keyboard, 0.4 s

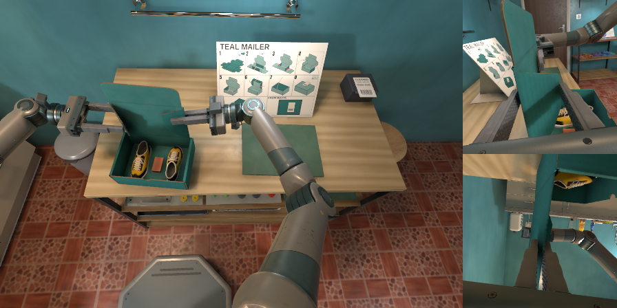R -158 633 449, -99 14 -5, 4 -5 -100, 8. L -328 633 442, 99 14 3, 4 -5 -100, 68. Base. Camera 830, 4 89 45, 100 -4 0

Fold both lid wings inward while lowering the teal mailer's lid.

R> x8 L> d1 s1 x15
